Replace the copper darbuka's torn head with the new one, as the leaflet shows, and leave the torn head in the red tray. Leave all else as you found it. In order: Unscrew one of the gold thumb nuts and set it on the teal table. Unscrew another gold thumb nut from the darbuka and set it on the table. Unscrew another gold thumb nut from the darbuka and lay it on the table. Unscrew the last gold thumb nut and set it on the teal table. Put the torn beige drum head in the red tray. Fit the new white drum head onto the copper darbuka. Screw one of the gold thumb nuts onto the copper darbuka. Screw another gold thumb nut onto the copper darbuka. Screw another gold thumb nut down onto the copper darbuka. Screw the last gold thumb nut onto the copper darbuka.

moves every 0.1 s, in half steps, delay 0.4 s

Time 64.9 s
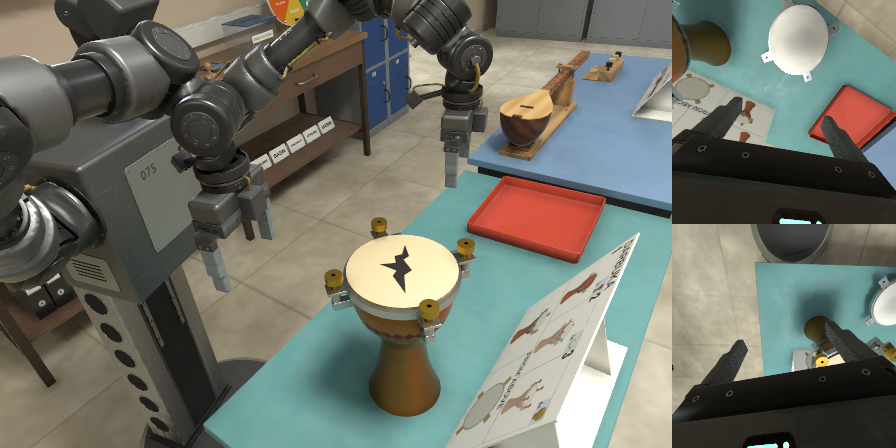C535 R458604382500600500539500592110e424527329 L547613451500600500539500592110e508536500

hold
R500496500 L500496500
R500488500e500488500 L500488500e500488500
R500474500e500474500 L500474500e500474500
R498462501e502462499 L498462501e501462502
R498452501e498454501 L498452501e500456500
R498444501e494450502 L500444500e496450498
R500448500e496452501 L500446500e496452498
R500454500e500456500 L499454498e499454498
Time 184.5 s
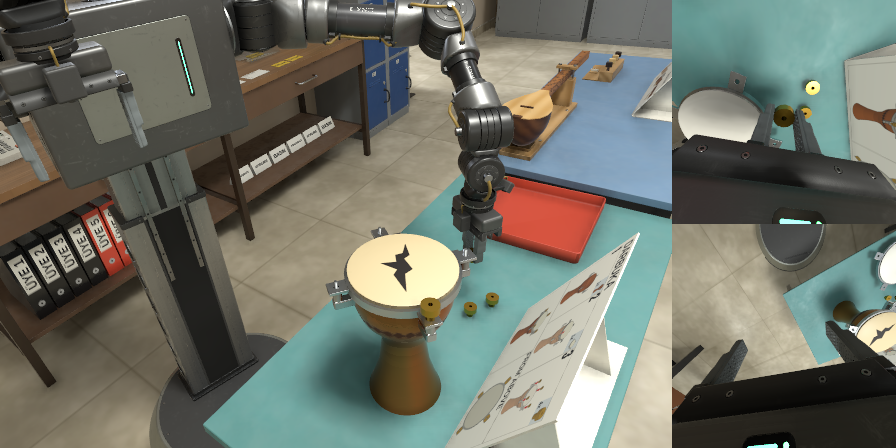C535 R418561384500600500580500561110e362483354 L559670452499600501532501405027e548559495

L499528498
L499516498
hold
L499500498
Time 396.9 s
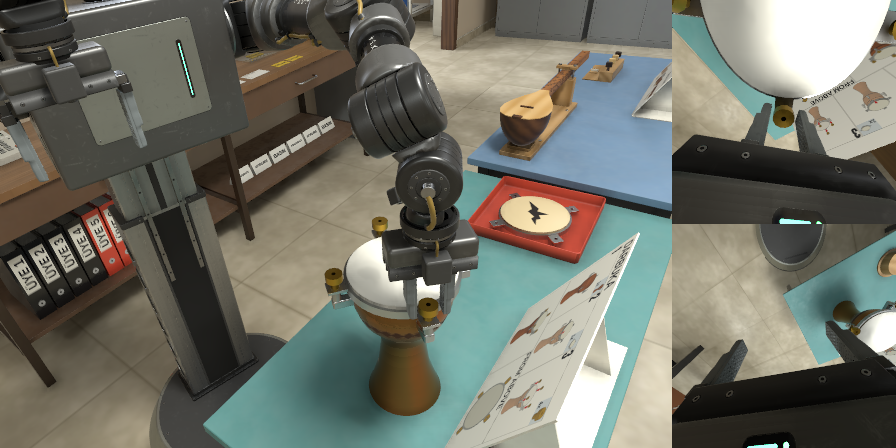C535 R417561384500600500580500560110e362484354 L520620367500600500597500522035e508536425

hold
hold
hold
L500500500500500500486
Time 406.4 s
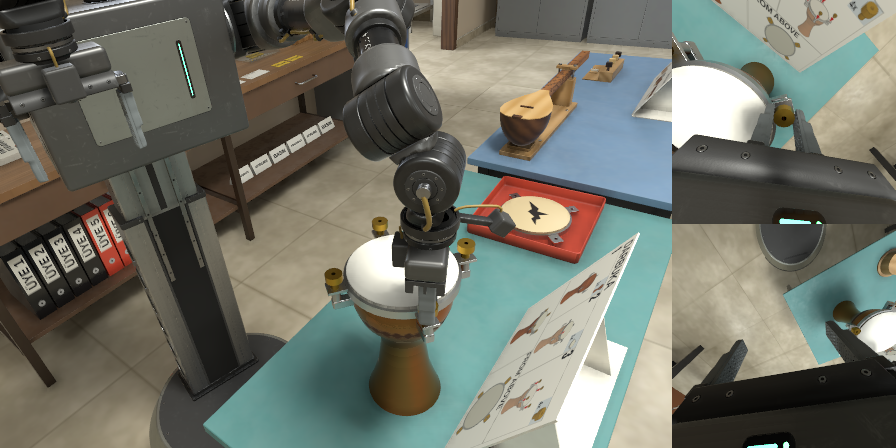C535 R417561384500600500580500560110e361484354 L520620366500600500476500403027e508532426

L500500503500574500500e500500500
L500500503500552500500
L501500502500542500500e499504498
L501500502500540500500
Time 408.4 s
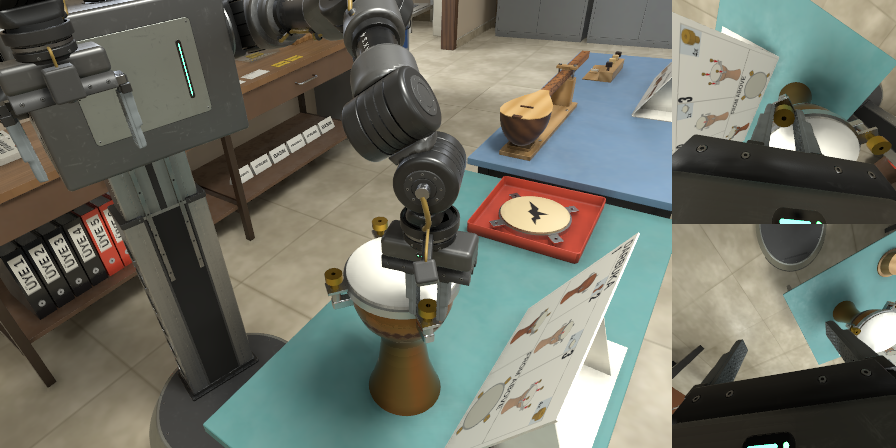C535 R417561384500600500580500560110e362484354 L520620366500600500410500544027e507531426

hold
hold
hold
hold
hold
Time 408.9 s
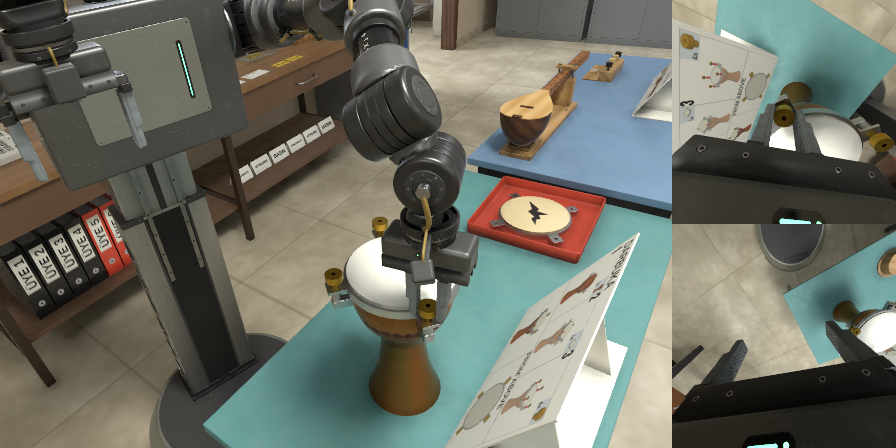C535 R417561384500600500580500560110e362484354 L520620366500600500411500545027e507532426

L499490498
L499472498
L497448500
L490428500
L470426500500500500540
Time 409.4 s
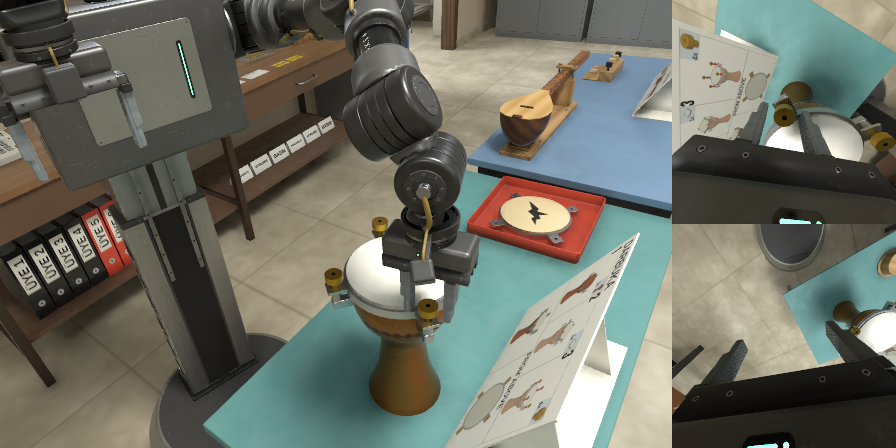C535 R417561384500600500580500560110e362484354 L520620367500600500411500546044e507531426

L443438497500500500540
L415454493500500500540
L398462490500500500540
L388468490500500500532
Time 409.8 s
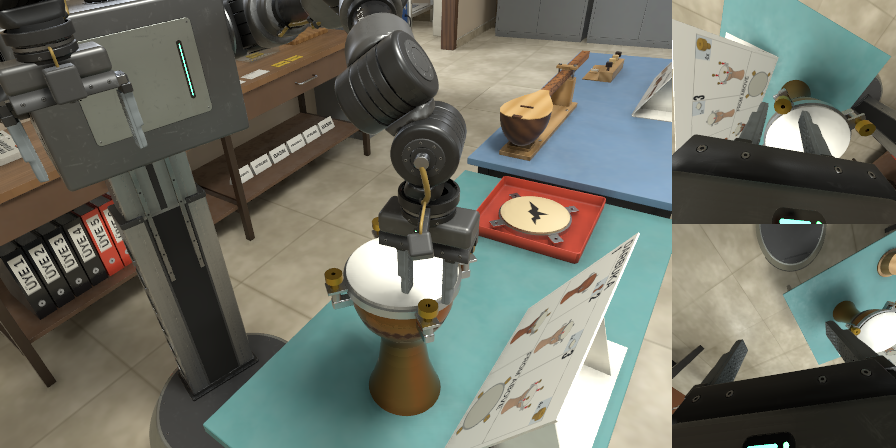C535 R418561384500600500580500560110e362484354 L519609366500600500411500546044e506525427

L384466491
L390468492e452470486
L398470493501500502500e445470483
L416476494
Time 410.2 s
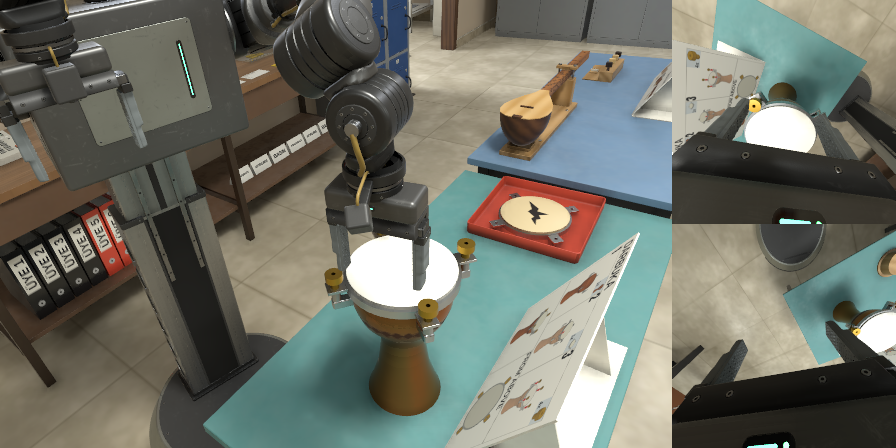C535 R418561384500600500580500560110e362484354 L502600365500600499411500546100e503517427

L439482495
L463490497
hold
hold
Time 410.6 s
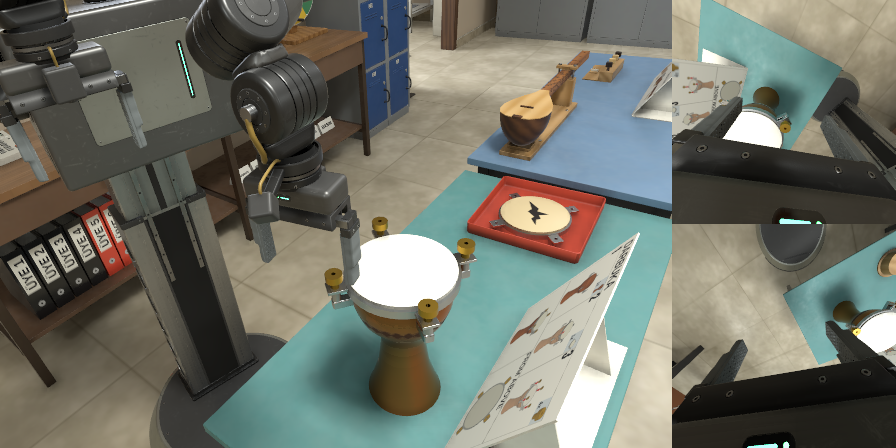C535 R417561384500600500580500560110e362484354 L480593363500600500411500546110e493511424

hold
L500500500
hold
hold
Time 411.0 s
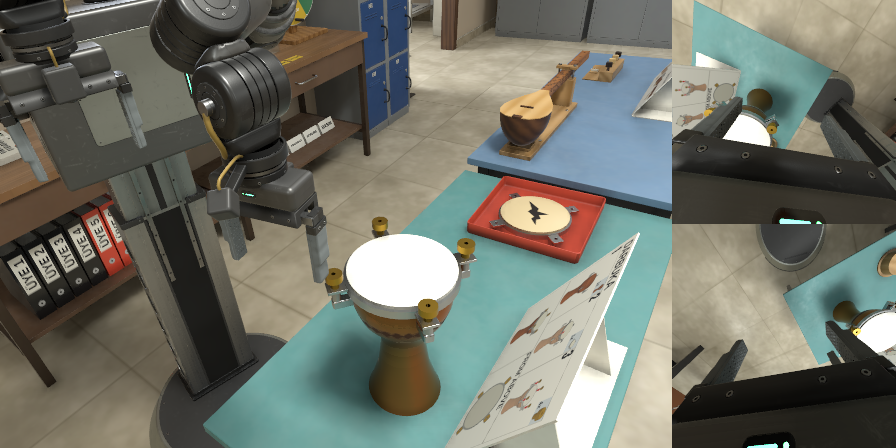C535 R417561384500600500580500560110e362484354 L473592363500600500411500546110e488509423

hold
hold
hold
hold
hold
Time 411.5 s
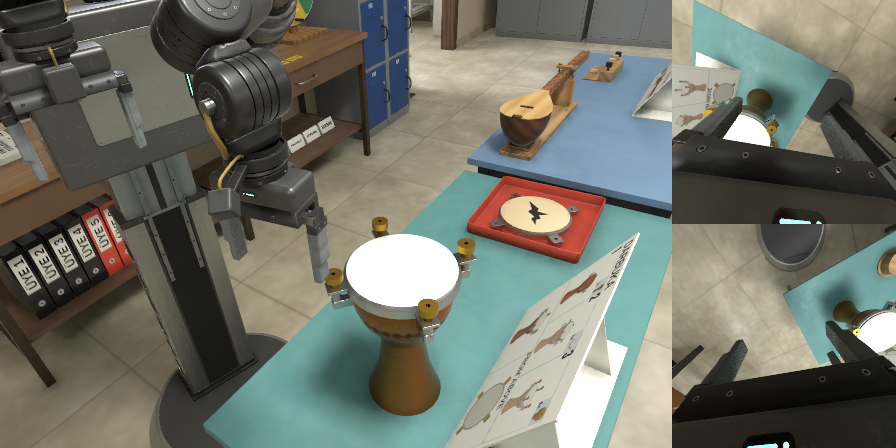C535 R417561384500600500580500560110e362484354 L473592363500600500411500546110e489510423

hold
hold
hold
hold
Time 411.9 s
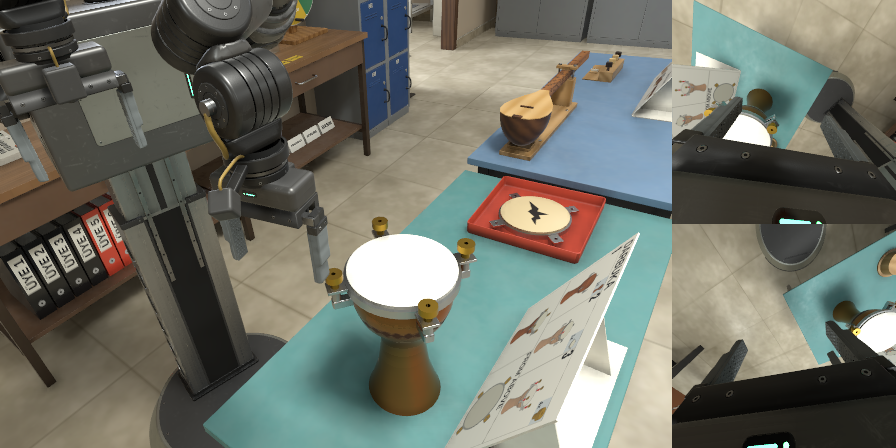C535 R417561384500600500580500560110e361484354 L473592363500600500411500546110e489510423

hold
hold
hold
hold
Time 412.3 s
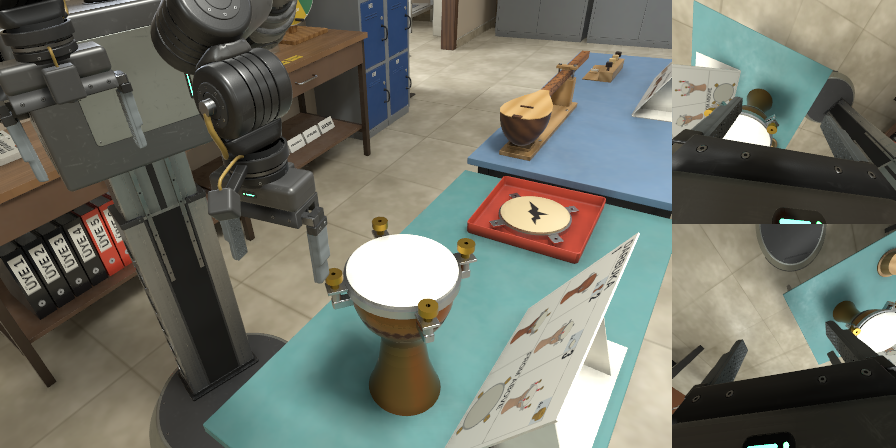C535 R417561384500600500580500560110e361484354 L473592363500600500411500546110e489510423

done
